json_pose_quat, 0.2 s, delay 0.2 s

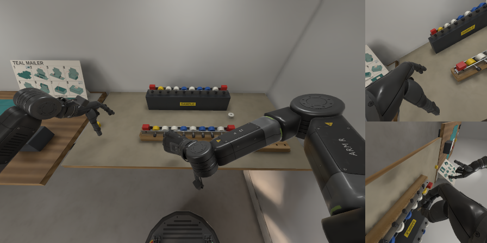R 410 21 137, 83 -15 -54, 7 98 -17, 6, tips 15 38 124, 24 58 125, 6 59 125, -10 42 56, -22 42 51. L 471 334 173, 0 -21 -98, -100 2 0, 96, tips 15 13 123, 24 -106 124, 6 -106 126, -10 -40 66, -21 -39 60. Base. Head 0 45. Camera 92 2 585, 68 0 -73, 0 -100 0
{"right": {"position": [0.410, 0.021, 0.137], "rotation": [0.470, -0.011, 0.878, -0.093], "gripper": 0.006, "thumb": [0.015, 0.038, 0.124], "index": [0.024, 0.058, 0.125], "middle": [0.006, 0.059, 0.125], "ring": [-0.010, 0.042, 0.056], "little": [-0.022, 0.042, 0.051]}, "left": {"position": [0.471, 0.334, 0.173], "rotation": [0.073, 0.698, -0.709, 0.074], "gripper": 0.096, "thumb": [0.015, 0.013, 0.123], "index": [0.024, -0.106, 0.124], "middle": [0.006, -0.106, 0.126], "ring": [-0.010, -0.040, 0.066], "little": [-0.021, -0.039, 0.060]}, "base": [0.000, 0.000, 0.000], "head": [-0.001, 0.783]}

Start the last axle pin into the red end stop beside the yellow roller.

{"right": {"position": [0.406, 0.126, 0.111], "rotation": [0.588, -0.097, 0.795, -0.115], "gripper": 0.000, "thumb": [0.017, 0.053, 0.118], "index": [0.022, 0.050, 0.122], "middle": [0.006, 0.051, 0.121], "ring": [-0.010, 0.043, 0.056], "little": [-0.021, 0.041, 0.052]}, "left": {"thumb": [0.015, 0.012, 0.123]}}
